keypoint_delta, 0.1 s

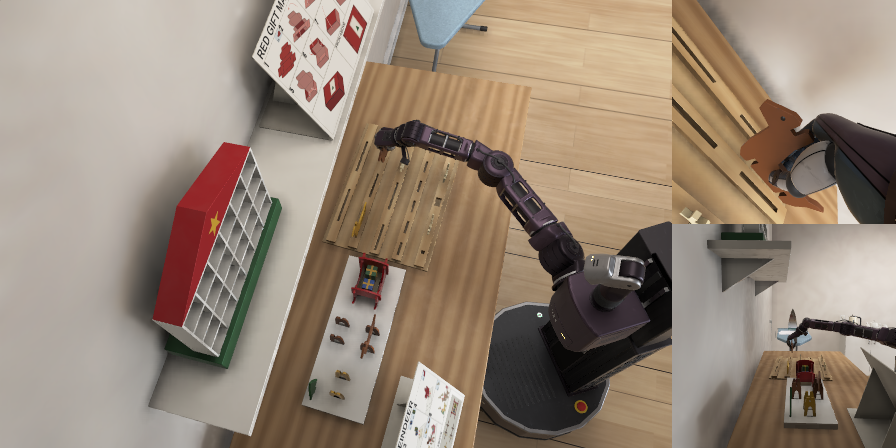R 32 1671 1051, 8 97 25, -95 0 31, 2, tips 12 31 104, 17 46 106, 4 45 104, -10 58 103, -23 59 92. Base. Camera 1794, -7 90 42, 100 8 0

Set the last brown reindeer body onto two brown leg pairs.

R500500500496499501505499498t500510496i500495498m500496498r500501500l500501500 B502504499
